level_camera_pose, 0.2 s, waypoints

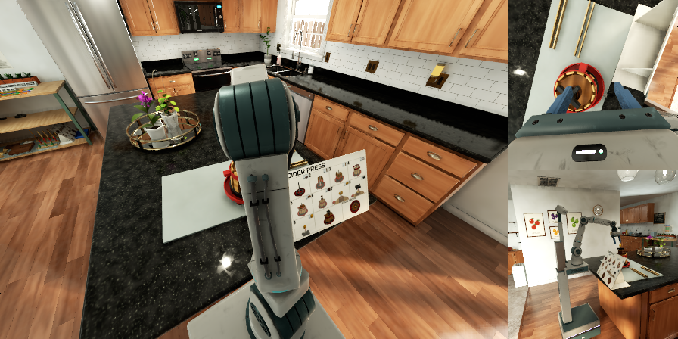R 40 380 619, 22 95 23, 71 0 -71, 80. Base. Head -31 41. Camera 719, 0 66 76, 100 0 0
R510595405522595523571500429080 B500500500 E500500

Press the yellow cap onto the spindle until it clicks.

R518593399515597520580500439080
